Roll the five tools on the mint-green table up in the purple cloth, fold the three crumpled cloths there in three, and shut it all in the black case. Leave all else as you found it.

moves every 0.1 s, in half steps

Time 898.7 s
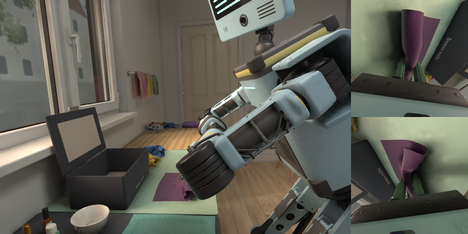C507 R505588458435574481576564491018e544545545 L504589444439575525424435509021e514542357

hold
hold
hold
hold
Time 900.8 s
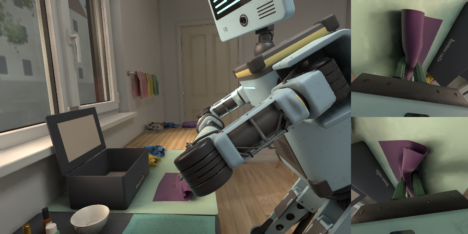C507 R505589458440578481580560491018e543542546 L504589444444579524420441509021e513540357

R492502500495502470500 L496502500497500470500
R492502500495500468500 L496504500497500466500
R492504500495502468500 L498504500495500466500
R492504500497502468500 L498502500495500466500
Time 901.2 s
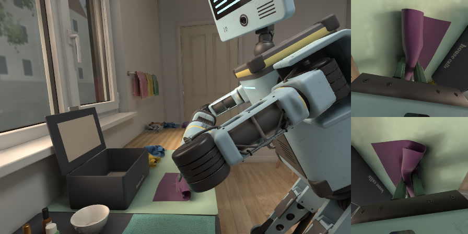C507 R504589458459588478591540490018e540538546 L502590444463590522409460510021e512537356

R494504500497502468500 L500502500497500466500
R494504502497502466500 L500502500497500466500
R494506502495502466500 L500502500497500466500
R494504502495502468500 L498502502495500466506
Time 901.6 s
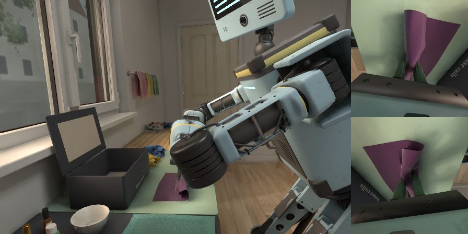C507 R503589458484596475598514488018e538536545 L502590444488597519402486511020e511535356

R496504502497502468500e488490488 L500502502495502466506
R496506500497502468500 L502500500497500466500
R498506500497500466500 L502500500497500466500
R498506500497500466500 L502502500497500466500
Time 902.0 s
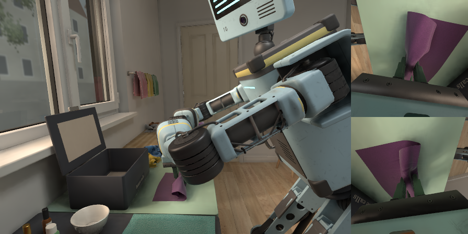C507 R502589458506596472599490488018e535534542 L501590444512598516401510511020e510535360

R498508502497502466500 L502504500497500466500
R500508500497502468500 L504504500497500466500
R502508500499500470500 L504504500497502468500
R500508500499500474500 L504504502497502472500e497500524
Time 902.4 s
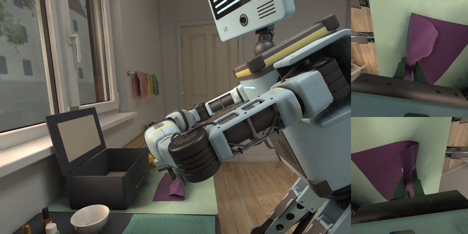C507 R502590458528591470594468489018e533535537 L500591445534593514406533511020e510536365

R500506500499502480500 L502504500497500480500
R502506500498502488500 L504504500498500488500
R502506500500500494500 L504502500498500494500
hold
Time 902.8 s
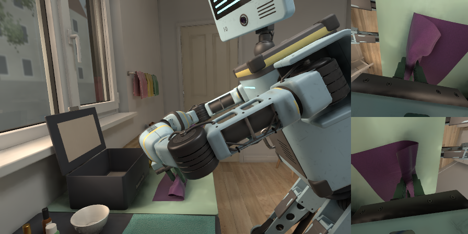C507 R501590458536588469591459490018e532536534 L500591445543589513410542510020e509536368

R502506500500502498500
R502506500500502498506
hold
hold
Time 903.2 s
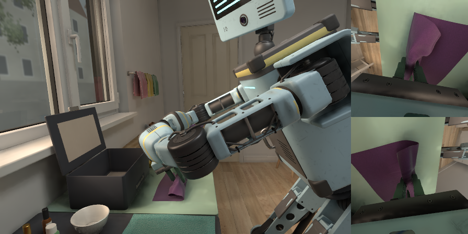C507 R501590458537587469590458490018e531536534 L500591445543589513410542510020e509536368

hold
hold
hold
hold
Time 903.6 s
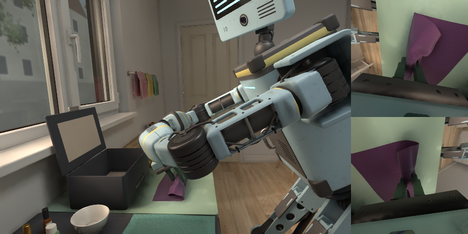C507 R501590458537587469590458490018e531536534 L500591445543589513410542510020e509536368

hold
hold
hold
hold
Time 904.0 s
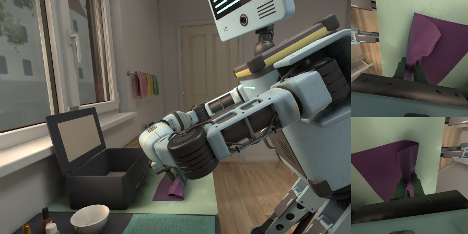C507 R501590458537587469590458490018e531536534 L500591445543589513410542510020e509536368

hold
hold
hold
hold
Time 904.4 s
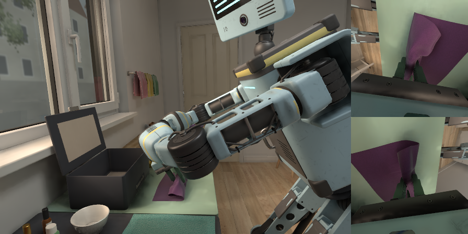C507 R501590458537587469590458490018e531536534 L500591445543589513410542510020e509536368

hold
hold
hold
hold
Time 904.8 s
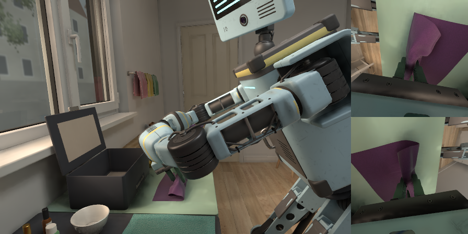C507 R501590458537587469590458490018e531536534 L500591445543589513410542510020e509536368

hold
hold
hold
hold
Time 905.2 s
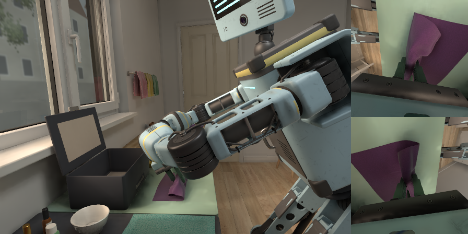C507 R501590458537587469590458490018e531536534 L500591445543589513410542510020e509536368

hold
hold
hold
hold
